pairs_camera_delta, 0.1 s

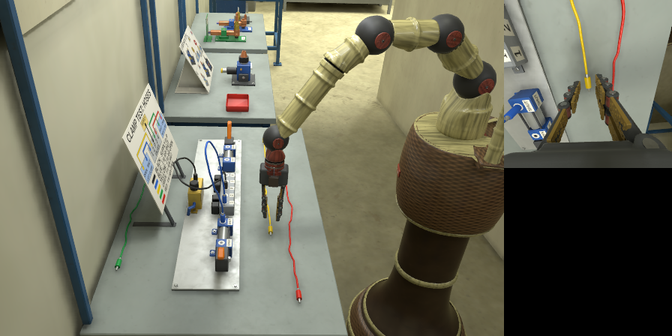R 67 151 1539, -3 88 48, 100 6 -5, 30. Base. Camera 1880, 3 -84 -54

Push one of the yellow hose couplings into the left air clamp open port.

position x=+0 y=+14 z=+7 rotation rx=+0.4 ry=-3.7 rz=-2.6 | base forward=+0 left=+0 turn_left=+0.0
